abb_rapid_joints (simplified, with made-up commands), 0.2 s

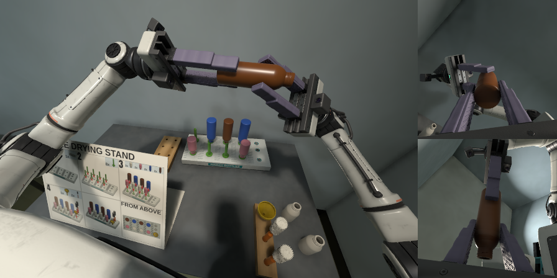R joints 51 14 -39 73 -18 78 -122, 436 28 455, -43 71 55, -80 -2 -60, 43. L joints 50 52 -29 105 142 -59 0, 438 87 451, 1 -100 1, -59 1 80, 43. Torso joints 387. Base. Head 20 44. Camera 147 28 560, 67 25 -70, 34 -94 0
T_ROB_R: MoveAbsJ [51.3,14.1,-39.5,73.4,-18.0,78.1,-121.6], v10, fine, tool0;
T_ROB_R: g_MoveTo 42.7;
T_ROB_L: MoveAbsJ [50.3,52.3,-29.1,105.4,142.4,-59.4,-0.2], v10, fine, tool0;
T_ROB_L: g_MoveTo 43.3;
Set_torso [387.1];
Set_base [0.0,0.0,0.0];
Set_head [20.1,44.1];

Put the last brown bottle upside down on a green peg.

T_ROB_R: MoveAbsJ [51.3,14.0,-39.4,73.3,-18.0,78.2,-121.6], v10, fine, tool0;
T_ROB_R: g_MoveTo 65.7;
T_ROB_L: g_MoveTo 32.9;
Set_base [0.2,0.1,0.0];
Set_head [20.0,44.1];
